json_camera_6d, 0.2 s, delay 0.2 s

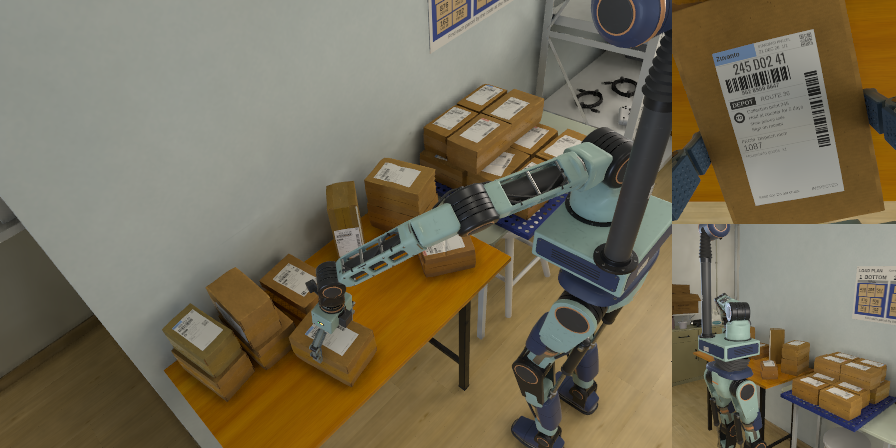R -7 310 1425, 2 65 76, 56 -64 53, 132. Base. Camera 2027, -16 -71 -68
{"arm": {"position": [-0.007, 0.310, 1.425], "rotation": [-0.827, -0.420, 0.375, 0.562, -0.637, 0.527], "gripper": 0.132}, "base": [0.000, 0.000, 0.000]}

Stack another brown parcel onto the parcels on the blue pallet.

{"arm": {"position": [-0.022, 0.243, 1.361], "rotation": [-0.827, -0.420, 0.374, 0.563, -0.634, 0.531], "gripper": 0.126}, "base": [0.000, 0.000, 0.000]}
